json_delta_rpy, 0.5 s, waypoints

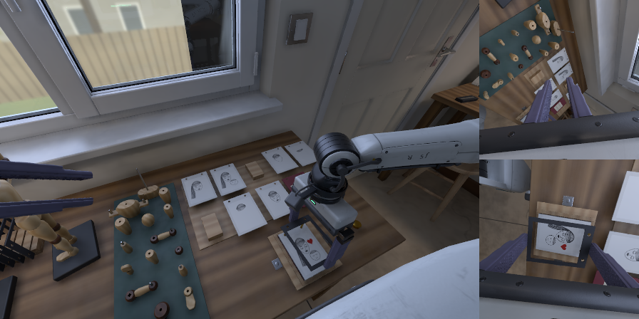R 279 -277 81, -13 0 -99, 99 2 -13, 123. L 415 124 320, 45 -46 -77, 80 -18 58, 30. Base. Camera 145 -31 571, 66 -27 -70, -38 -92 0

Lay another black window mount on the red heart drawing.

{"right": {"position": {"x": -0.4, "y": 0.3, "z": -12.3}, "grip": 0.93}, "left": {"position": {"x": 0.0, "y": -0.1, "z": 0.0}, "rotation": {"roll": 0.1, "pitch": -0.1, "yaw": -0.1}}, "base": {"forward": -0.2, "left": 0.0, "turn_left": 0.0}}
